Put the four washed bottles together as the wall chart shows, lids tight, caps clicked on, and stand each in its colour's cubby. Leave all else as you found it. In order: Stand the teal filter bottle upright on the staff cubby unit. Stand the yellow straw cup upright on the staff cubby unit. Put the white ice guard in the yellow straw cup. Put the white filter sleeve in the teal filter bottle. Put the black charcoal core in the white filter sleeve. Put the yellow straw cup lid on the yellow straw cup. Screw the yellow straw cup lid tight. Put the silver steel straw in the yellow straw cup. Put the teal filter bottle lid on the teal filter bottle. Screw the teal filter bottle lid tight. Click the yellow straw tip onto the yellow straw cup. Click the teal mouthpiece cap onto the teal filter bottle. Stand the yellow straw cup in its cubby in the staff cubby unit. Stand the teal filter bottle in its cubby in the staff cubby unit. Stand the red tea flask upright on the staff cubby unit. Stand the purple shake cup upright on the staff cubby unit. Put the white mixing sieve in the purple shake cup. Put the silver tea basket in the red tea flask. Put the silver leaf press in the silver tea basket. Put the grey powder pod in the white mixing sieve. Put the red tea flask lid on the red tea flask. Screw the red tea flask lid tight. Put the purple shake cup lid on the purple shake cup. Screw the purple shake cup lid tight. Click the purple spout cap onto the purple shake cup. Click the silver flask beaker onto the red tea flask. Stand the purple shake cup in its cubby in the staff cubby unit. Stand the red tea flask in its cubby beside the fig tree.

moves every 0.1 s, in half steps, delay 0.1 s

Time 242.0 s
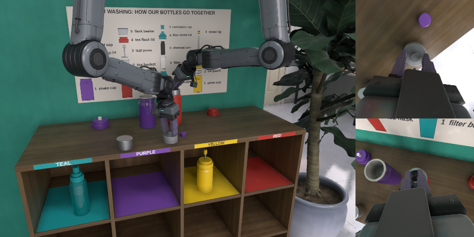C519 R494569570454570554576501565019e582522475 L491606510512598517581500442035e438521430

hold
hold
R500498500 L499492502
R502482501499500498500 L493460509500498500500
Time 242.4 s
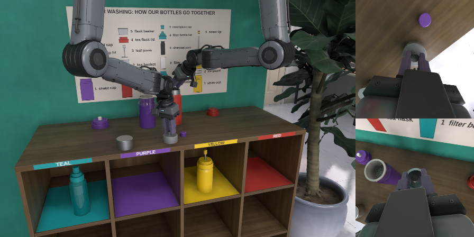C519 R494569570454570554576500565030e582522475 L491605510512598517581500442020e438521430

R506466508498500493500 L488424522500494500500
R524476527494496476500 L476406541500488500500
R547494548491490456540 L468402555500484500500
R563514563485484448540 L460404568499480502500
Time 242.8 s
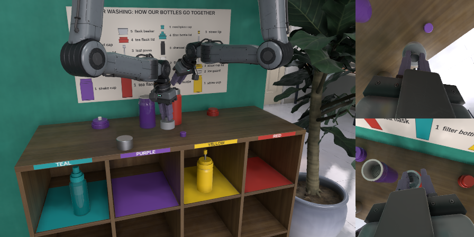C519 R500565575466579550573489567030e582522483 L486586518511598518586500448020e438520428

R574528568479478448540 L457410573499478502500
R577536567477472454540 L453420580500476500500
R579542566475466462540 L449430587500474500500
R582546562476464468530 L445446595500472500500
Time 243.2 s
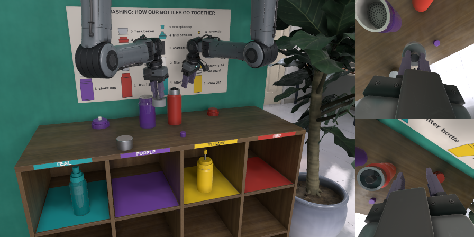C519 R517573591488594531551479584067e571522498 L476568535507598519594500465020e446523438

R579546557476462475500 L439464599500472500500
R580552549476460481500 L442490596500472500500
R578560540479460486500 L450508584502474501500
R577568528482460489500 L470510550
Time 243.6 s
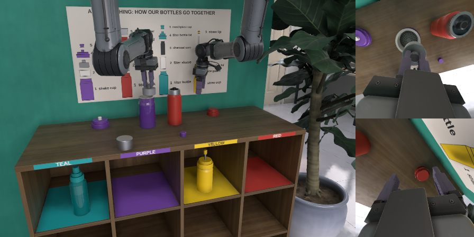C519 R534585602496599512520489597083e568518515 L463565556503598520599500485020e449523456

R574574518484462491500e524470563 L492504514502496501500
R560570506487468494500
R546558500490476497500
R527534499494486498500
